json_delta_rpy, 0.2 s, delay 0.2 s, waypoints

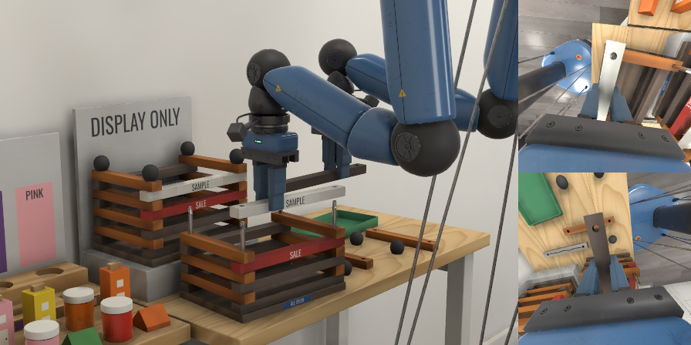R 375 -50 1008, 0 -1 -100, -100 4 0, 23. L 322 209 999, 0 0 -100, 100 -10 0, 23. Base. Camera -595 1233 1323, 66 -72 -19, -74 -68 -1

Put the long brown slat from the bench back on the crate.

{"right": {"position": {"x": 50.7, "y": 83.1, "z": 13.4}, "rotation": {"roll": 0.7, "pitch": -0.1, "yaw": 1.8}, "grip": 0.00}, "left": {"position": {"x": 2.8, "y": -5.1, "z": -0.7}, "rotation": {"roll": -0.1, "pitch": -0.2, "yaw": 0.5}, "grip": 0.00}, "base": {"forward": 0.3, "left": 0.3, "turn_left": 0.0}}
